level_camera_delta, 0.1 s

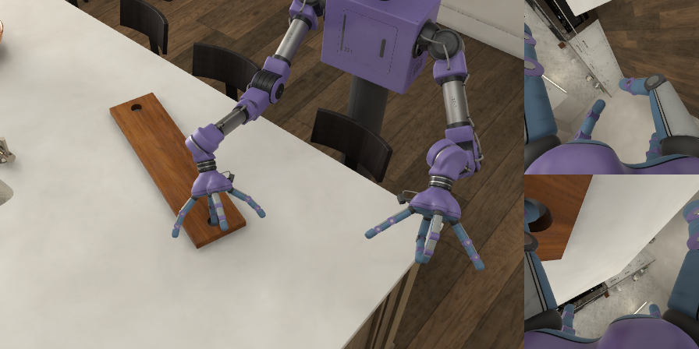R -133 1547 1132, 21 66 -73, 18 -76 -63, 195, tips 0 -137 159, 138 0 162, 0 138 162, -138 0 162. L 411 1333 885, -28 51 -81, 2 85 53, 44, tips 0 32 179, 146 0 158, 0 -32 179, -146 0 158. Camera 1664, 0 75 66, 100 0 0

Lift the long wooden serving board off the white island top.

R508505499500498500500t500500500i501500500m500501500r499500500 L483523513516488502501t500500500i500500500m500500500r500500500
